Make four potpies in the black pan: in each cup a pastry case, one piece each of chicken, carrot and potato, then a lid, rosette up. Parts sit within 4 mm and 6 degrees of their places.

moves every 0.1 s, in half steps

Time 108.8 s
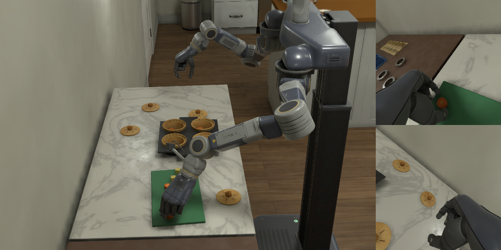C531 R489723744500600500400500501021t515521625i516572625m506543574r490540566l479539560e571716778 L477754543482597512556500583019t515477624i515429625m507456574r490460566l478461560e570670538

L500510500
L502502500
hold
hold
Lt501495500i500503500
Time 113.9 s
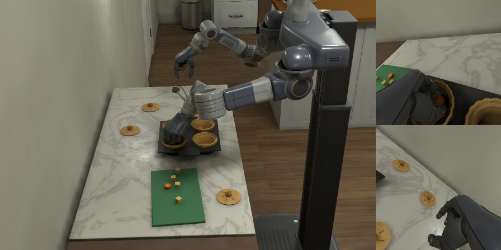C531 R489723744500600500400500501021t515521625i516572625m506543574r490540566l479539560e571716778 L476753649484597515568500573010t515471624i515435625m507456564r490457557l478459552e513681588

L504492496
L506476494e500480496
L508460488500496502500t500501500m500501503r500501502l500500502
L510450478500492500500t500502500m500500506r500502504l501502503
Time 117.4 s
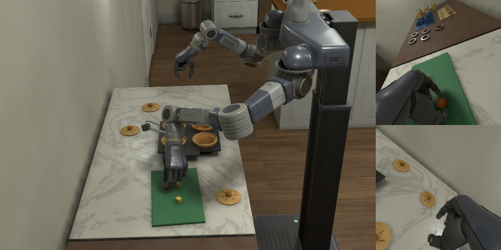C531 R489723744500600500400500501021t515521625i516572625m506543574r490540566l479539560e571716777 L474754582478597495475500597019t514477624i515429625m506456574r490460566l478461560e531682559

hold
L502502500
hold
hold
L502498498t501497500i500503500
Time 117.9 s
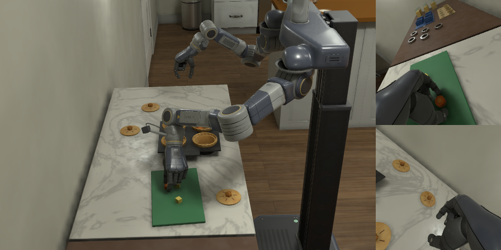C531 R489723744500600500400500501021t515521625i516572625m506543574r490540566l479539560e571716777 L474755582478597495475500597019t514477624i515429625m506456574r490460566l478461560e530683560

Lt500489500i500511500
Li500511500
Lt500490500i501510500
Lt501499499i501503499m500500499r500500499
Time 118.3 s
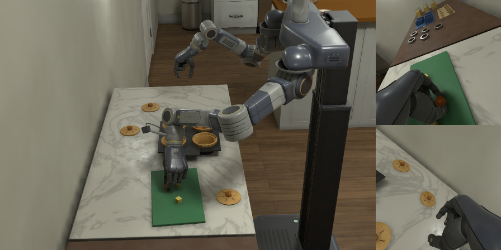C531 R489723744500600500400500501021t515521625i516572625m506543574r490540566l479539560e571716777 L474755581478597495475500597008t515470625i515436626m506456574r490460566l478461560e531683559

Lt501496498i501506497m500500497r500500497l501500497
L502496500
L506482502500504500500t501490498i501508498m500500497r500500497
L514466510500508500500m500500497r500500497l500500498
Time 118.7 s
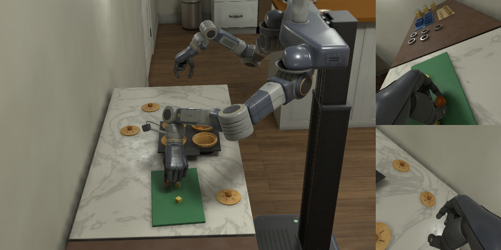C531 R489723744500600500400500501021t515521625i516572625m506543574r490540566l479539560e571716777 L474752582478597495477500597008t515470624i516437625m506456571r490460563l479461557e531682559

L528454532500516500500m500500497l500500498e504470492
L539450553500524500500t501492498m500500497r500500497l500500498e498468500
L545454569500530500500i501509498m500500497r500500497l501499498e494472504
L547464579500534500500
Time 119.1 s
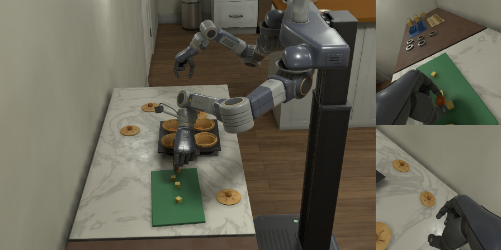C531 R490724744500600500400500501021t515521625i516572625m506543574r490540566l479539560e571716777 L483743595477597499497500600008t515469624i516437626m506456567r490460559l479460554e531675558

L547474583500536500500m500500497r500499498l500499498
L545478581500536500500
L543486579500536500500e472492532
L543490581500538500500m500499499r500499499e469492538
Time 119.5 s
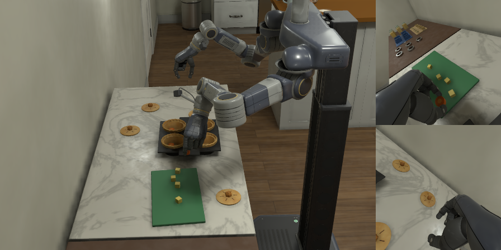C531 R489723744500600500400500501021t515521625i516572625m506543574r490540566l479539560e571716778 L492738613478597505525500597008t515470624i516437626m506456565r490459558l478459552e526674563

L543494581500538500500e467500542
L541498583500536500500e463504551
L541504587500536500500e461506561
L539512587500536498500e463512567
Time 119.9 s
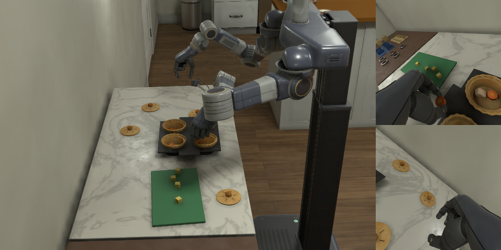C531 R489724744500600500400500501021t515521625i516572625m506543574r490540566l479539560e571716778 L501739633480597511551501586008t515470624i516437626m506455564r490458557l478459552e518674575

L535524584500532498500e467522568
L531534576502528500500e475528566
L517544554502522500500e485524548
L504550530500514500500e492524530
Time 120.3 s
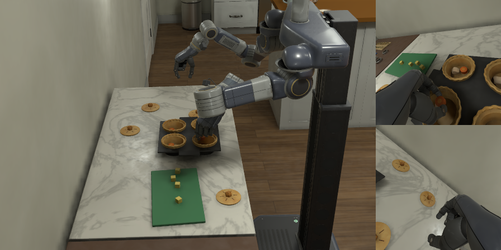C531 R490724744500600500400500501021t515521625i516572625m506543574r490540566l479539560e571716777 L506747648483597514567501575008t515470624i516437626m506455564r490458557l478459552e512679589

L498544514500508500500e496518514
L496532504
L500516500502500500500
hold
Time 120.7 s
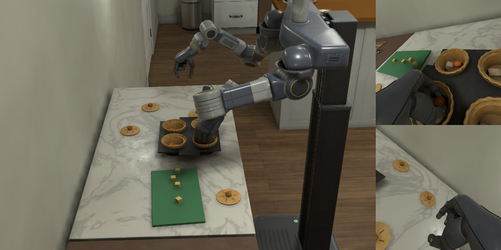C531 R489723744500600500400500501021t515521625i516572625m506543574r490540566l479539560e571716777 L506753649483597515568500573008t515470624i516437626m506455564r490458557l478459552e512683592

L502498498
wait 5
L502500496
hold
hold
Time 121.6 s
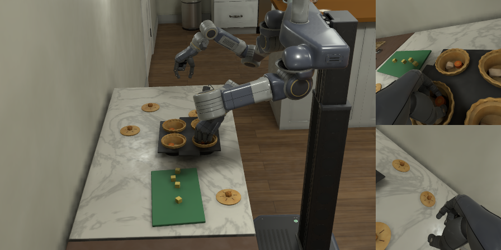C531 R489723744500600500400500501021t515521625i516572625m506543574r490540566l479539560e571716777 L506753649483597515568500573009t515470624i515437626m507455564r490458557l478459552e512683591

hold
Lt500496499i500504499
Lt500501500i500501500
L502500500t500501500i500498500
L502498498t500502500i500497500
L504482496t500503500i500496500
L506466492
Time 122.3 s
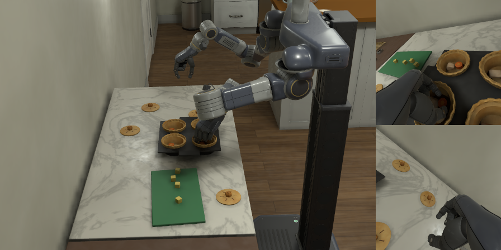C531 R489724744500600500400500501021t515521625i516572625m506543574r490540566l479539560e571716777 L506751649483597515568500573014t515473624i515433626m506455564r490458557l478459552e512682591

L504454484t500501500m500500502r500500502l500501502
L498448472m500501507r500500504l500501504e510464466
Re498498500 L477454450498500498500m500501508r500501503l500501503e521452440
L459464429r500503504e539454411
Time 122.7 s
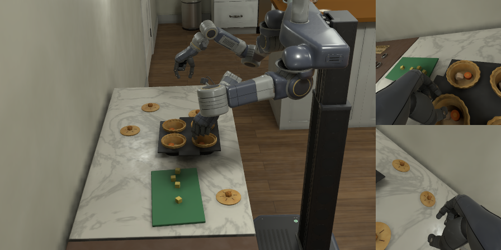C531 R489724744500600500400500501021t515521625i516572625m506543574r490540566l479539560e571716778 L502741640484598514568500573014t515474624i515432626m507456571r490459561l478460556e515675582

L451474413m500501503r500502504l500500502e555458403
L449482407498502498500m500500502r500501503e563458409
L451490405e569466417
L455496403498500498500r500499501l501500502e571476427
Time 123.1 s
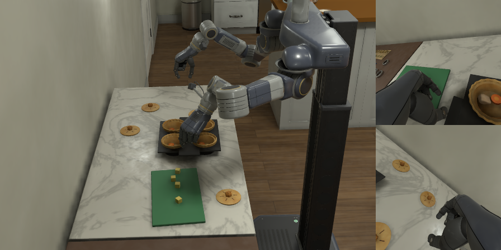C531 R489724744500600500400500501021t515521625i516572625m506543574r490540566l479539560e571716777 L491738620486598514569500573014t515473624i515432626m507457573r490461564l478460557e528666562

L461498401498500498500m500500501r500499501e575480433
L469502398r500499501e577482441
L475506396498502500500r500500501e575486451
L481508396496502498500l500501501e571488457
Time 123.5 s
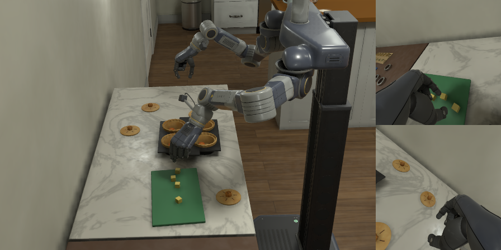C531 R489723744500600500400500501021t515521625i516572625m506543574r490540566l479539560e571716778 L484739597488598512570500572014t515473624i515432626m507457574r490460566l479460559e545662548

L488510394e572492465
L494514394498500500500e570494471
L501518400498500498500e564498475
L505522406e554502481
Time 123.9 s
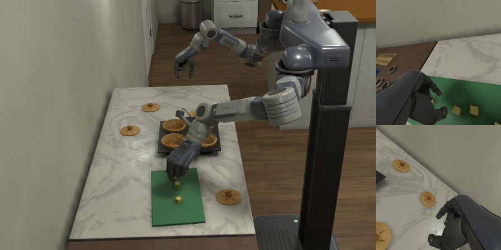C531 R489723744500600500400500501021t515521625i516572625m506543574r490540566l479539560e571716778 L483742574489599511570500572014t515473624i515432626m507457574r490460566l479461560e561660541

L509526420498500500500e542506487
L507526438498500500500
L503524460
L502522478
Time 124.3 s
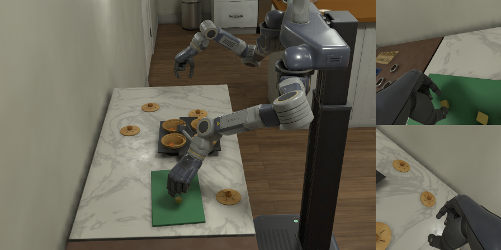C531 R489723744500600500400500501021t515521625i516572625m506543574r490540566l479539560e571716778 L484748562490599510570500571014t515473624i515432626m507457574r490460566l479461560e568663539

L502514492
hold
hold
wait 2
L502498502
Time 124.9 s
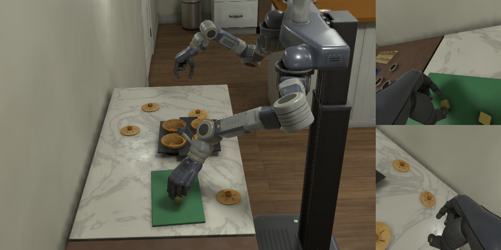C531 R489723744500600500400500501021t515521625i516572625m506543574r490540566l479539560e571716778 L484750561489599510570500572014t515473624i515432626m507457574r490460566l479461560e569664539

L502498504
hold
hold
hold
L504510500t500502500i499499499
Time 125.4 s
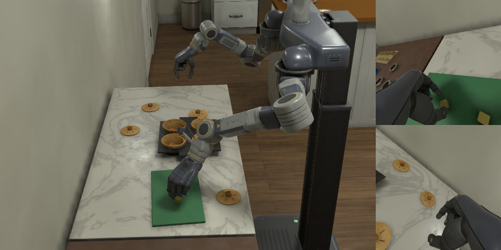C531 R489723744500600500400500501021t515521625i516572625m506543574r490540566l479539560e571716778 L484749562489599510570500572014t515473624i515432626m507457574r490460566l479461560e568664539

L504520500
L502524500500500498500i500499500
L500520500e486508502
hold
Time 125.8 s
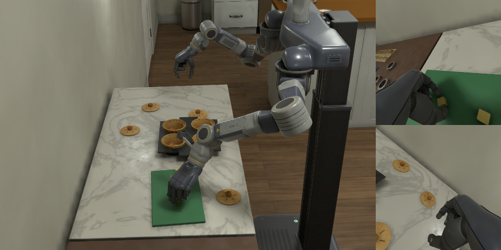C531 R489723744500600500400500501021t515521625i516572625m506543574r490540566l479539560e571716778 L484754562490599510570500571016t515475624i515431626m507457574r490460566l479461560e567667539

L502502502
hold
hold
Lt500495500i500506500
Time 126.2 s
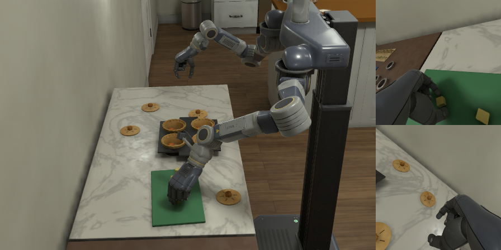C531 R489723744500600500400500501021t515521625i516572625m506543574r490540566l479539560e571716778 L484755562490599510570500571016t515475624i515431626m507457574r490460566l479461560e567667539

Lt501488500i501513500
Lt500495499i500505499l500500499
Lt500498500i500504499l500499500
Lt500498499i500505498
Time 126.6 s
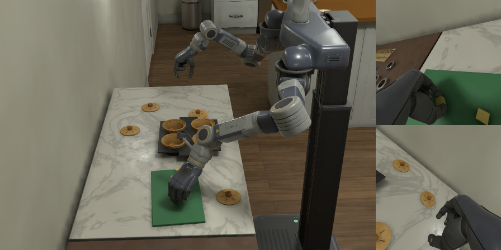C531 R489723744500600500400500501021t515521625i516572625m506543574r490540566l479539560e571716778 L484755562490599510570500571007t515469624i515439625m507457574r490460566l479461559e567667539

Lt500493498i501510498m500500498r500499498l500499498
L502496500t501491498m500500497r500500497l501500497
L502484502500502500500m500500497l501500497
L500472510500506500500m500500497r500500497l501500498
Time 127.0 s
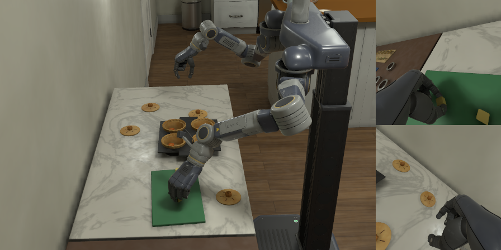C531 R489723744500600500400500501021t515521625i516572625m506543574r490540566l479539560e571716778 L484753562491599510571500571005t515468624i516441626m507456571r491460563l479460557e567666539

L491464536500514500500t500493498m500500497r500500497l500500498
L479462564500522502500m500500497l500500498e472476510
L473468584500530500500m500500497r500500497l500500498e456478517
L469472596500534500500e446484521
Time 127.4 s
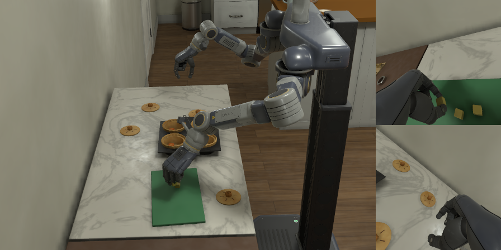C531 R489723744500600500400500501021t515521625i516572625m506543574r490540566l479539560e571716778 L479745577493599511583500556005t515469624i516441626m507456568r491460560l479460554e562661541

L471476600500536500500m500500497r499499498l500499498e450490519
L475480598500536500500e450494521
L479484594500536500500e448496525
L483486592502538502500m500499499r500499499l500499499e454496525
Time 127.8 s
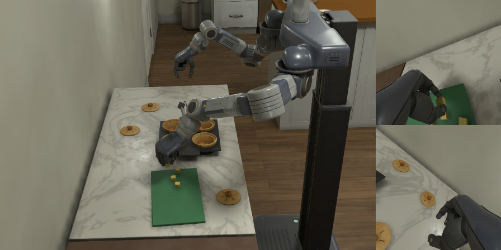C531 R489723744500600500400500501021t515521625i516572625m506543574r490540566l479539560e571716778 L473741599496599513595500531005t515469624i516441626m507456565r490459558l479459553e551659546

L485488592502538502500e460512521
L489488592500538500500e460526519
L493490590500536500500e458520523
L497492590500536500500e456506529
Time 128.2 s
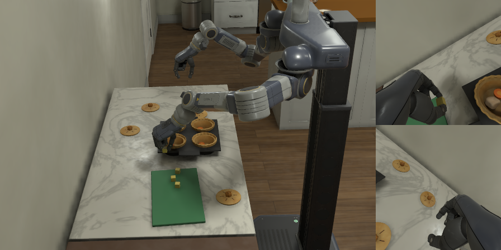C531 R489723744500600500400500501021t515521625i516572625m506543574r490540566l479539560e571716778 L471739619500599513600500503005t515469624i516441626m507455565r490459558l478459552e542662551

L501494592502538500500e456504533
L503496592502538500500e457500537
L507498592500536502500e457502539
L511498592500536502500e457506543
